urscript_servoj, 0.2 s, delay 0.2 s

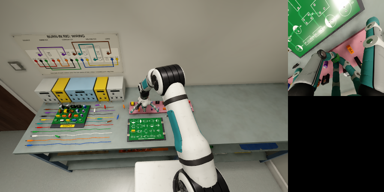R joints -15 54 88 0 37 15, 630 155 69, 0 0 -100, 100 1 0, 10, tips 0 -14 146, 106 -34 135, 7 10 146, -7 10 146, -107 -35 134. Torso joints 828. Base. Camera 23 184 921, 66 -3 -75, -4 -100 0
servoj([-0.2670, 0.9475, 1.5387, -0.0047, 0.6489, 0.2656])
rq_move(239)
set_thumb([0.000, -0.014, 0.146])
set_index([0.106, -0.034, 0.135])
set_middle([0.007, 0.010, 0.146])
set_ring([-0.007, 0.010, 0.146])
set_little([-0.107, -0.035, 0.134])
set_torso([0.828])
set_base([0.000, 0.000, 0.0000])

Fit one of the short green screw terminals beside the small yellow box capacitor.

servoj([-0.4129, 0.7884, 1.8653, -0.0067, 0.4856, 0.4133])
rq_move(255)
set_thumb([0.000, -0.002, 0.139])
set_index([0.096, -0.031, 0.142])
set_middle([0.002, 0.001, 0.141])
set_ring([-0.002, 0.001, 0.140])
set_little([-0.098, -0.032, 0.141])
set_base([0.000, 0.000, -0.0001])
